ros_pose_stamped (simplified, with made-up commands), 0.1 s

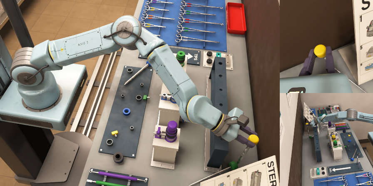R 849 -166 188, 91 -24 -33, -25 -97 1, 28. Base. Camera 597 -623 917, -12 62 -77, 98 19 0
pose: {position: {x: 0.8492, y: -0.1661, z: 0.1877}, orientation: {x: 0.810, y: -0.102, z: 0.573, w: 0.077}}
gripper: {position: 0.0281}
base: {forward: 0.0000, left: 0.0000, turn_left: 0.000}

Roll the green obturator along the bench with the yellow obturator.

pose: {position: {x: 0.8499, y: -0.1652, z: 0.2046}, orientation: {x: 0.808, y: -0.104, z: 0.577, w: 0.059}}
gripper: {position: 0.0000}
base: {forward: 0.0000, left: 0.0002, turn_left: 0.000}
